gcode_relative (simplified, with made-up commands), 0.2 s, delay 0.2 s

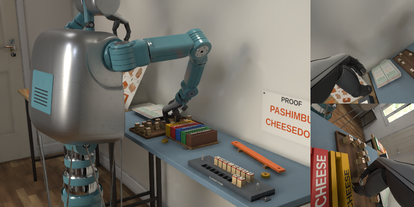R 482 -45 39, 31 15 -94, -43 90 0, 11, tips 15 28 124, 15 65 126, 6 44 75. L 412 250 429, 0 0 -100, -100 0 0, 39, tips 15 -19 124, 24 -74 125, 6 -74 125. Base. Camera -729 -1403 589, 61 75 -24, 77 -64 -3

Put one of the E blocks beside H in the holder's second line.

T1 G91 G1 X0.0 Y0.0 Z0.0 A0.0 B0.0 C0.0 S0.0
T1 M100 (thumb) 0.0 2.1 -0.8
T1 M100 (index) 0.3 -2.9 -1.1
